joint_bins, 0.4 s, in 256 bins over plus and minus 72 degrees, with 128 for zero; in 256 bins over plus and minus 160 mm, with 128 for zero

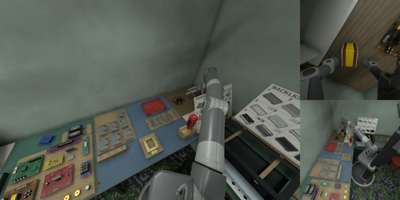R joints 13 68 7 28 -35 91 -106, 850 -162 81, 13 -5 -99, 34 94 0, 63, tips 0 -44 176, 30 125 157, 0 42 178, -30 125 157. Torso joints 666. Base. Camera 22 173 735, 72 14 -68, 20 -98 0

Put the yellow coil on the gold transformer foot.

128 129 128 131 129 124 130 105 128 128 128 128 128 128 128 128 128 128 128 128 128 128 128 128
